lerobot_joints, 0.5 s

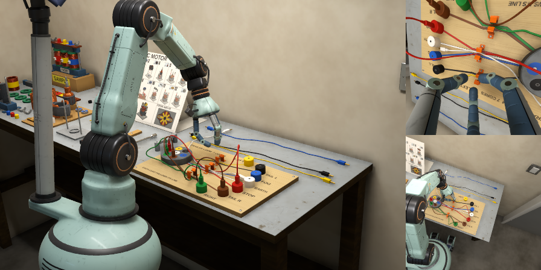R joints -4 11 113 -26 59 -43, 374 -68 98, -14 -38 -92, 42 81 -40, 23, tips 0 -20 146, 17 10 146, -17 10 146. Torso joints 241. Base. Camera -943 -977 782, 75 54 -38, 57 -82 -5
{"j1.pos": -3.7, "j2.pos": 11.5, "j3.pos": 113.2, "j4.pos": -26.1, "j5.pos": 58.9, "j6.pos": -43.4, "grip.pos": 17, "thumb_x.pos": 0.0, "thumb_y.pos": -20.1, "thumb_z.pos": 146.4, "index_x.pos": 16.9, "index_y.pos": 9.8, "index_z.pos": 146.3, "middle_x.pos": -16.8, "middle_y.pos": 9.9, "middle_z.pos": 146.4, "t1.pos": 241.4, "forward.pos": 0.0, "left.pos": 0.0, "turn_left.pos": 0.0}

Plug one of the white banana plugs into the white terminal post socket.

{"j1.pos": -4.7, "j2.pos": 6.5, "j3.pos": 136.7, "j4.pos": -58.5, "j5.pos": 51.6, "j6.pos": -34.6, "grip.pos": 17, "thumb_x.pos": 0.0, "thumb_y.pos": -20.2, "thumb_z.pos": 146.4, "index_x.pos": 17.1, "index_y.pos": 9.9, "index_z.pos": 146.2, "middle_x.pos": -17.4, "middle_y.pos": 9.5, "middle_z.pos": 146.7, "t1.pos": 241.4, "forward.pos": 0.0, "left.pos": 0.0, "turn_left.pos": 0.0}
